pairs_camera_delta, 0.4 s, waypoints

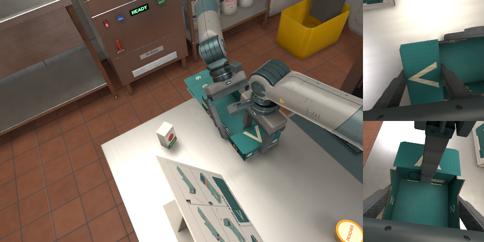R 196 15 803, 39 89 24, -88 43 -17, 125. L 225 55 748, 12 56 82, -45 -70 55, 71. Camera 692, -14 -59 -80

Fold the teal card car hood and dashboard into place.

R: position x=+0 y=+1 z=+1 rotation rx=+0.1 ry=+0.0 rz=+0.0 | L: position x=-1 y=+3 z=+11 rotation rx=-0.7 ry=+0.4 rz=-0.2 grip=-2
